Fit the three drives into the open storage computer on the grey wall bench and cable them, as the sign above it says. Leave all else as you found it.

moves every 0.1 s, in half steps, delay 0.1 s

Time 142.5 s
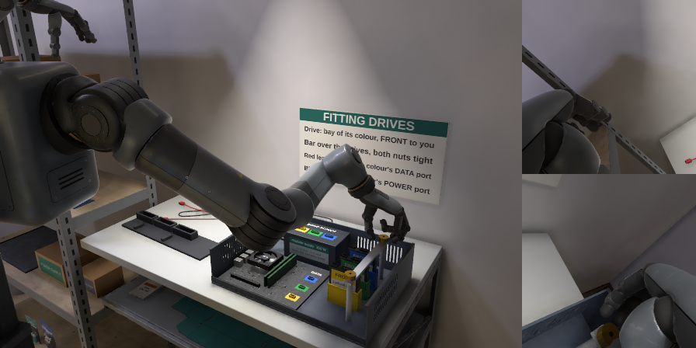C520 R573627484500600500599500489035t517521623i526573624m506573624r487540566e500577410 L376512544508597525451525416096t517513622i529394623m506393625r482393621e293532509

hold
hold
hold
Rt500504500i500496500m500495500 L500500500
hold
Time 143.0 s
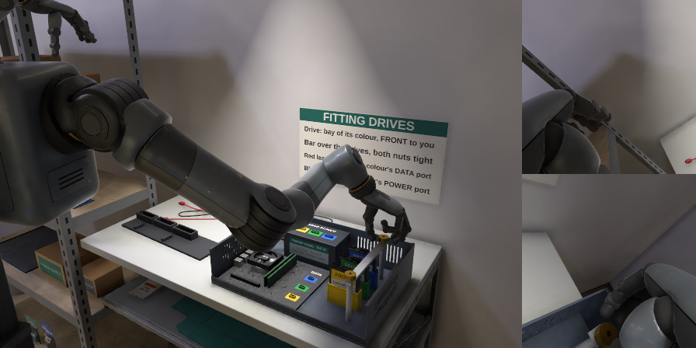C520 R574627483500600500599500489035t517521623i526573624m506573624r487540566e500577409 L377512544508597525451525416096t517513622i529394623m506393625r482393621e293532509

Ri500496500m500495500
Rt500503500i500496500m500495500
Rt500503500i500496500m500495500
R500498500t500503500i500496500m500495500
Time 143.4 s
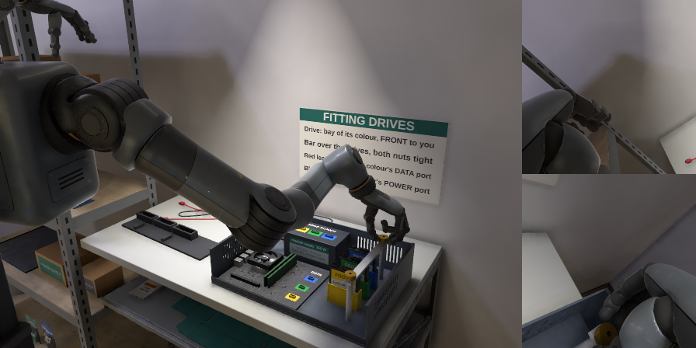C520 R574627483500600500599500489026t517525623i525568624m506567624r487540566e500577409 L377512544508597525451525416096t517513622i529394623m506393625r482393621e293532509

Rt500503500i500496500m500495500
Rt500504500i500496500m500495500
R500500500t500499500i500496500m500495500
Ri500496500m500500499
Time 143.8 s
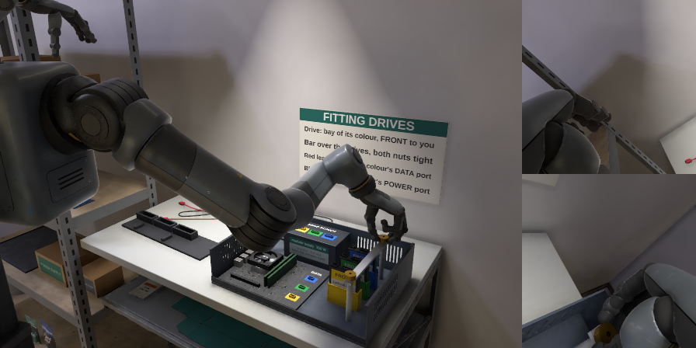C520 R574627483500600500599500489018t517528624i525563624m506561625r487540566e500577409 L377512544508597525451525416096t517513622i529394623m506393625r482393621e293532509

Rt501509498i500497499m500496498
Rt502520494i500494497m500492496r500500497 L500500500
R499500502t502521494i499492497m500490496
Rt502518495m500492497r500500497
Rr500500497
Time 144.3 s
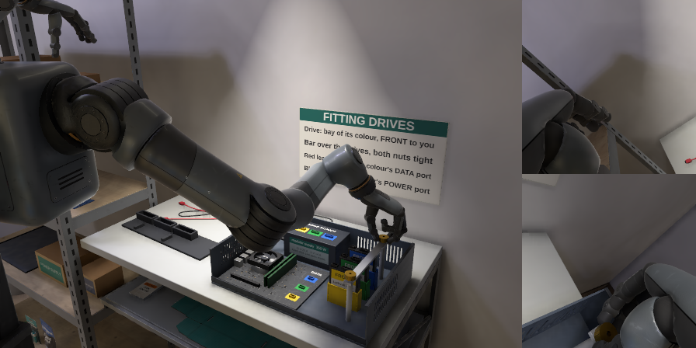C520 R574627483500600500599500489015t516529623i525561624m506560624r487540564e500577409 L377512544508597525451525416096t517513622i529394623m506393625r482393621e293532509

Rm500491496r500500497
Rr500500497
hold
R500500500500512500500r500501497
